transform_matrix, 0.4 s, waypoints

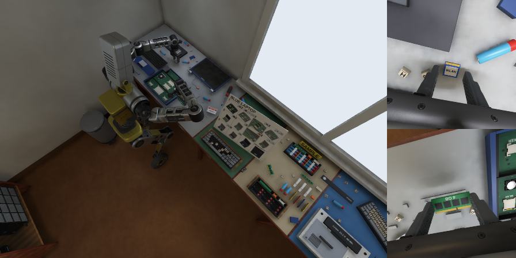R 340 -169 78, 0 1 -100, 0 100 1, 67. L 607 226 29, 0 0 -100, 2 -100 0, 45. Base. Camera -90 -823 1268, 26 32 -91, 74 -67 -2
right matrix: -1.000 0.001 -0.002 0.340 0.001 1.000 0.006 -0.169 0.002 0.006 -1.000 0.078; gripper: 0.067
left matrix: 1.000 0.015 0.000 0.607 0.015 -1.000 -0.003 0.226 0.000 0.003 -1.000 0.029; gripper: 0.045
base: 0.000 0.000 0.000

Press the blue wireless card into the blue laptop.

right matrix: -1.000 0.001 -0.002 0.340 0.001 1.000 0.006 -0.169 0.002 0.006 -1.000 0.079; gripper: 0.057
left matrix: 1.000 0.018 0.001 0.606 0.018 -1.000 -0.001 0.226 0.001 0.001 -1.000 0.010
